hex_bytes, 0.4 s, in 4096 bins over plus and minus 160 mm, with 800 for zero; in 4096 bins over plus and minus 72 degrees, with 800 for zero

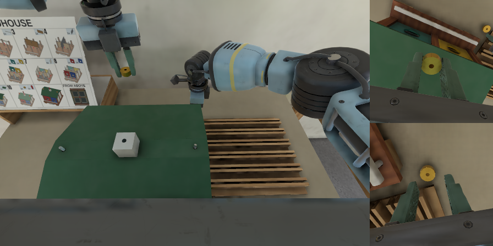R 45 504 417, 0 100 -1, 6 1 100, 38. L -155 259 344, 0 100 -1, 98 0 19, 26. Base. Head 0 56. Camera 1316, 0 82 57, 100 0 0

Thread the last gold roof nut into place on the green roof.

7F47E285B800807800A6C800800800800800800FFF800800800800800
